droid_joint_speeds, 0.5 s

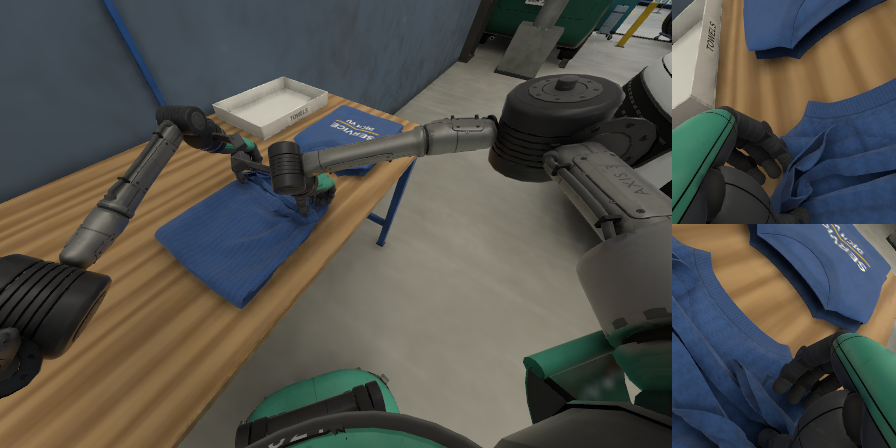R joints 101 27 -106 103 -127 88 -65, 532 -73 36, 0 0 -100, 84 -54 0, 31, tips 15 25 124, 21 71 125, 4 71 126, -12 71 122, -27 73 109. L joints 67 12 -40 59 48 -67 -12, 687 65 35, -1 1 -100, -79 61 1, 34, tips 15 -22 124, 21 -72 125, 4 -72 125, -12 -72 122, -28 -74 109. Torso joints 206. Base. Head -15 42. Camera 153 -22 448, 59 -19 -78, -26 -97 4

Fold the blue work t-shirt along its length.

[0.04, -0.01, 0.01, 0.02, 0.00, 0.04, 0.00, 0.65, 0.000, 0.000, 0.000, 0.000, 0.000, 0.000, 0.000, 0.000, 0.000, 0.000, 0.000, 0.000, 0.000, 0.000, 0.000, -0.01, 0.02, 0.02, 0.09, 0.00, -0.01, 0.03, 0.64, 0.000, 0.000, 0.000, 0.000, 0.000, 0.000, 0.000, 0.000, 0.000, 0.000, 0.000, 0.000, 0.000, 0.000, 0.000, 0.000, 0.000, 0.000, 0.000, 0.00, 0.00]
